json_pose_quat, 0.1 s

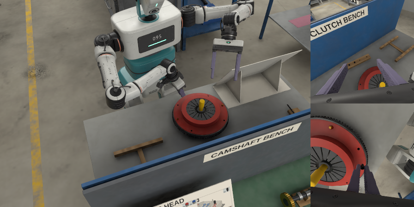R 283 68 103, -1 34 -94, -100 -3 0, 12. L 483 158 346, 57 -47 -67, -64 -77 0, 91. Base. Camera 1137 -502 1203, -59 28 -75, 48 88 -5
{"right": {"position": [0.283, 0.068, 0.103], "rotation": [0.120, -0.705, 0.687, 0.127], "gripper": 0.012}, "left": {"position": [0.483, 0.158, 0.346], "rotation": [0.139, 0.860, -0.309, 0.381], "gripper": 0.091}, "base": [0.000, 0.000, 0.000]}

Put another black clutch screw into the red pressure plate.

{"right": {"position": [0.282, 0.068, 0.103], "rotation": [0.120, -0.705, 0.687, 0.126], "gripper": 0.000}, "left": {"position": [0.483, 0.159, 0.346], "rotation": [0.138, 0.860, -0.308, 0.382]}, "base": [0.011, -0.001, -0.080]}
